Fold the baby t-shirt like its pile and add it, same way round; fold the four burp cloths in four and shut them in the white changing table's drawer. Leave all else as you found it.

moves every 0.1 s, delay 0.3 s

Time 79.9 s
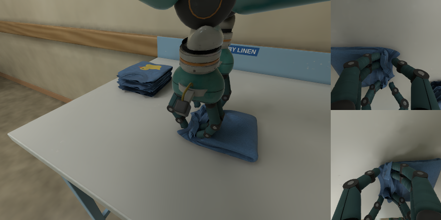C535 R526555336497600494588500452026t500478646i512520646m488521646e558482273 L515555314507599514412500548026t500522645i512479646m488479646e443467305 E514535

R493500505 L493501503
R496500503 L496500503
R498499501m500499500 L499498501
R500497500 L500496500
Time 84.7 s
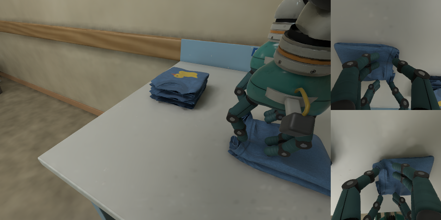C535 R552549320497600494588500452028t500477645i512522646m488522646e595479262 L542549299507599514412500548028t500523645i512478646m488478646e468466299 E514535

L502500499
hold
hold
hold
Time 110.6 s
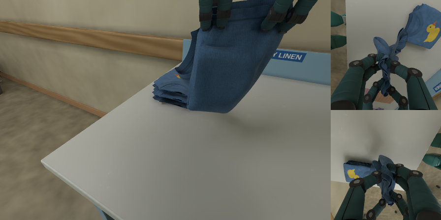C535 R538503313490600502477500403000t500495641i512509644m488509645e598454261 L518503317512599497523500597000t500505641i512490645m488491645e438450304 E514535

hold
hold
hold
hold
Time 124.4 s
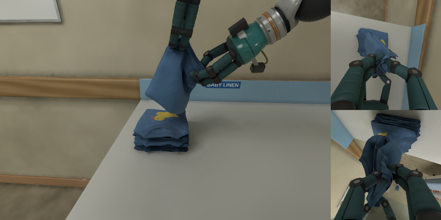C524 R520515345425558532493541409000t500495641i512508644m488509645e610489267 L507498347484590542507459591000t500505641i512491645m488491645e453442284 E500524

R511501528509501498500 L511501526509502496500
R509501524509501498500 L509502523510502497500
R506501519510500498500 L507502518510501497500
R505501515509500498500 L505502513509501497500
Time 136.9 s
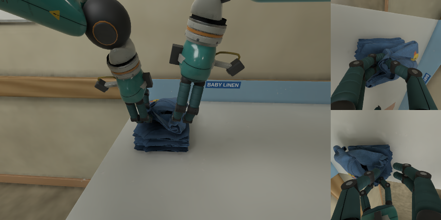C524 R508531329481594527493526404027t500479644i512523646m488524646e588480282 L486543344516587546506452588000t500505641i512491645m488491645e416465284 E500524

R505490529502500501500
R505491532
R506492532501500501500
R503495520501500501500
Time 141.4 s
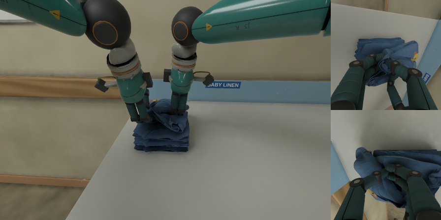C524 R507546359492593536494535407000t500497640i512506643m488508644e566484286 L486543344516587546506452588000t500505641i512491645m488491645e416465284 E500524

Ri500492497
Rt500510495m500488495
hold
hold
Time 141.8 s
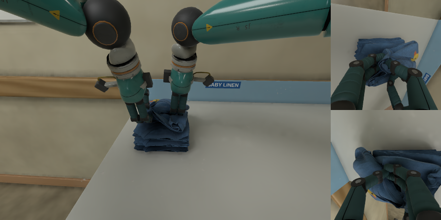C524 R507546359492593536494535407000t500499641i512503643m488507644e566484286 L486543344516587546506452588000t500505641i512491645m488491645e416465284 E500524

Ri500491496
Rt500511494
Rm500488494
hold
Rm500487494
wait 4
Ri500491496
R500498499
R500494497
R500491496
R500491496
R499491496
R500491496
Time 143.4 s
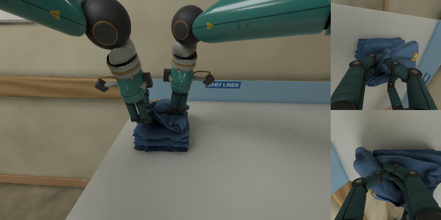C524 R507545358492593536494535407000t500499641i512503644m488506645e567484286 L486543344516587546506452588000t500505641i512491645m488491645e416465284 E500524

R500493496
Rt500511494
hold
hold
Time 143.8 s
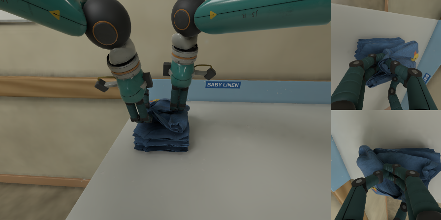C524 R507541356492593536494535407000t500499641i512503644m488504644e569482286 L486543344516587546506452588000t500505641i512491645m488491645e416465284 E500524

R500498502498500500500t500508496i500493497m500491496
R500497503497500500500t500495500i500505500m500503499
R500497503497500500500t500480504i500517502m500516502
R500497503497500500500t500475504i500521502m500520502
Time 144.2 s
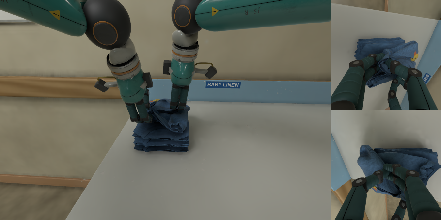C524 R507540356492593535494535406000t500499641i512503644m488505644e569481286 L486543344516587546506452588000t500505641i512491645m488491645e416465284 E500524

R500497503497500500500i500517502m500517502
R500497503497500500500t500490501
R500497503497500500500
R500497504497500501500
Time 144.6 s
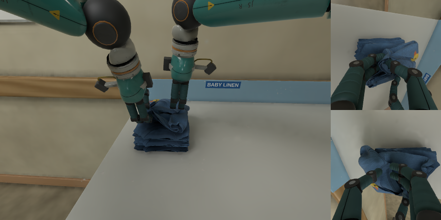C524 R507538357492595531494530405023t500480645i512519646m488519646e566480287 L486543344516587546506452588000t500505641i512491645m488491645e416465284 E500524

R500497504497500501500
R501497503497500500500
R501497503498501500500
R500497503497501500500
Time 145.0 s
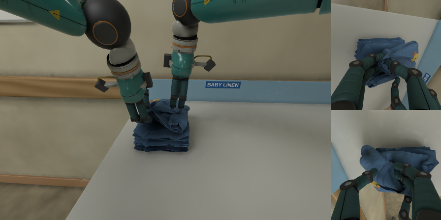C524 R508537358491596526494526404034t500474645i512525646m488525646e563479287 L486543344516587546506452588000t500505641i512491645m488491645e416465284 E500524

R500497503497500500500
R500497504498500500500
R500499502498500500500
hold
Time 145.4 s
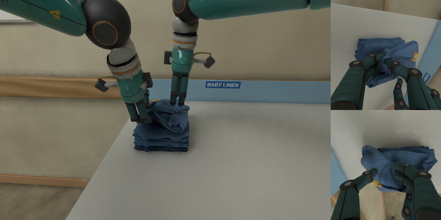C524 R508536359492597522493521403035t500474645i512525646m488525646e559478287 L486543344516587546506452588000t500505641i512491645m488491645e416465284 E500524

hold
hold
R500505502501500500500
R499510504
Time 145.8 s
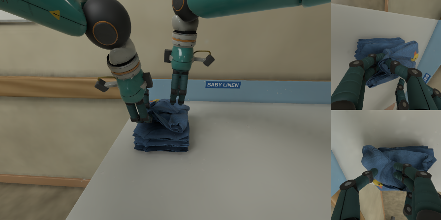C524 R508536360492598520493519402035t500474645i512525646m488525646e556477287 L486543344516587546506452588000t500505641i512491645m488491645e416465284 E500524

R498513504501500499500
R498512504
R498512504
R498512504501500499500
R498512504
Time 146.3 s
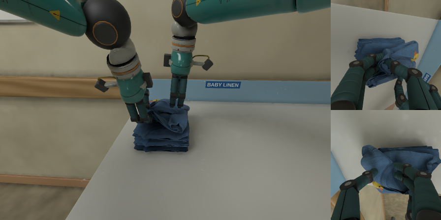C524 R507539361492597521493520402035t500474645i512525646m488525646e554478287 L486543344516587546506452588000t500505641i512491645m488491645e416465284 E500524

R498511504
R499507502
hold
R500504501i500501501
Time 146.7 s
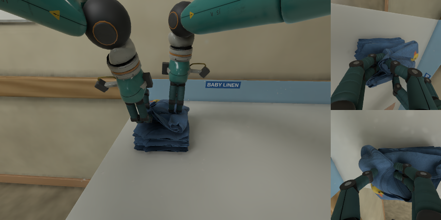C524 R507544363493597522493521402034t500474645i512525646m488525646e549481286 L486543344516587546506452588000t500505641i512491645m488491645e416465284 E500524

Rt500504499i500499500m500497499
Rt500507498i500496500m500495499
Rt500508498i500495500m500494499
Rt500509497i500493499m500493498
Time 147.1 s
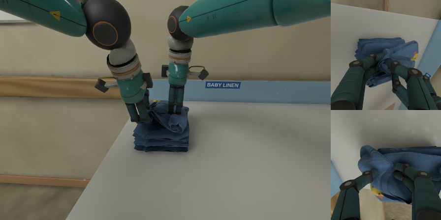C524 R506546364493597522493521402034t500474645i512525646m488525646e547481286 L486543344516587546506452588000t500505641i512491645m488491645e416465285 E500524

R500503500t500513496i500489498m500490497
R500503499t500514495i500488497m500489497
R500503498i500490498m500491498
Rt500506499i500493499m500494499
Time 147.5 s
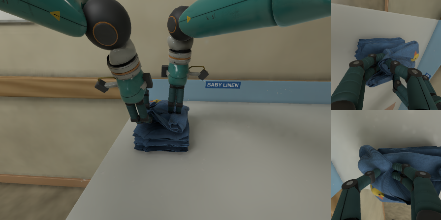C524 R506546364493597522493521402022t500481643i512521645m488519645e546481286 L486543344516587546506452588000t500505641i512491645m488491645e416465285 E500524

R500501499t500502501i500497500m500497500
R500502498t500500502i500499501m500498501
R500502497
Rt500502500i500499501m500497500
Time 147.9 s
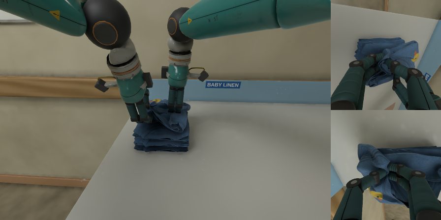C524 R506546363493597522493521403000t500493640i512510643m488510643e548482286 L486543344516587546506452588000t500505641i512491645m488491645e416465284 E500524

R500503498t500503500i500499501
R500503497t500506499i500497500m500495499
R500503497t500512494i500492497m500490496
R500504497t500514494i500491497m500489496
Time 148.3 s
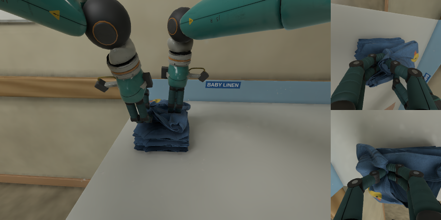C524 R506546362493597522493522403000t500492642i512508643m488509644e550482286 L486543344516587546506452588000t500505641i512491645m488491645e416465284 E500524

Rm500489496
Rt500514494
Rt500514493i500491496m500489495
Rt500515493m500488495
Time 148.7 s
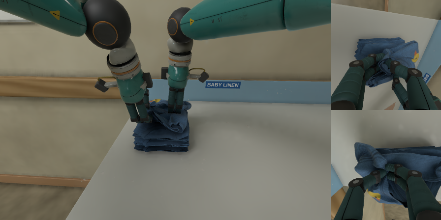C524 R506547361493597522493522403000t500493642i512506643m488507644e551482286 L486543344516587546506452588000t500505641i512491645m488491645e416465284 E500524

Ri500490496
hold
Rt500515492
hold
R500502498m500488494
R501496497501500500500
R501490496503500500500
R502486496503500500500
R502485495503500501500t500515492
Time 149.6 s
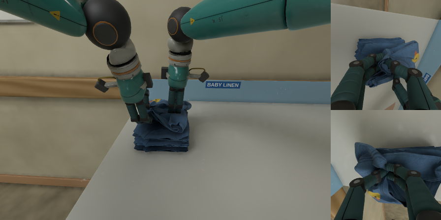C524 R506546361493597523493522403000t500493643i512506644m488507645e552482287 L486543344516587546506452588000t500505641i512491645m488491645e416465284 E500524

R501487495503500501500i500489495
R500489494503500501500
R500490493503502500500
R501492493502505500500
